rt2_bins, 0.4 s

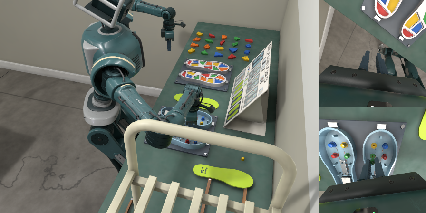R 355 -231 906, -1 0 -100, -11 -99 0, 13. L 308 380 973, 1 0 -100, 0 -100 0, 20. Base. Camera 191 -1176 1850, 2 76 -65, 100 -5 -2

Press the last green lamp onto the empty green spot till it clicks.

0 127 127 108 128 127 128 255 128 128 128 128 128 128 209 128 128 128
